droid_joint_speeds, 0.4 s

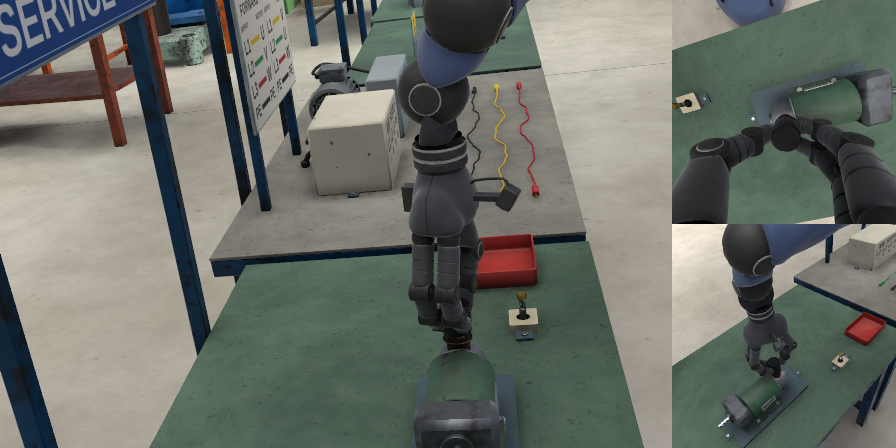R joints 119 11 -119 90 -67 28 97, 806 40 149, 0 -1 -100, 32 95 -1, 24, tips 0 -24 176, 15 22 178, -15 24 178. Torso joints 591. Base. Camera 732 1033 667, 19 -91 -37, -98 -14 -14

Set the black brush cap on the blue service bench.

[0.15, -0.08, -0.24, 0.03, 0.27, 0.14, -1.71, 0.94, 0.000, 0.000, 0.000, 0.000, 0.000, 0.000, 0.000, 0.000, 0.000, -0.005, 0.000, 0.000, 0.000]
